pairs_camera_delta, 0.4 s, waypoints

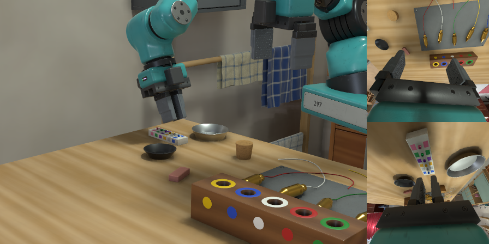R -21 -15 1290, 26 96 -5, 76 -18 63, 16. L 161 -109 1014, -2 96 27, 49 24 -84, 94. Camera 395, 2 -96 -27

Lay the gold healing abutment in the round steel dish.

R: position x=-1 y=+23 z=+11 rotation rx=-0.6 ry=-1.7 rz=-0.2 | L: position x=+0 y=+0 z=+0
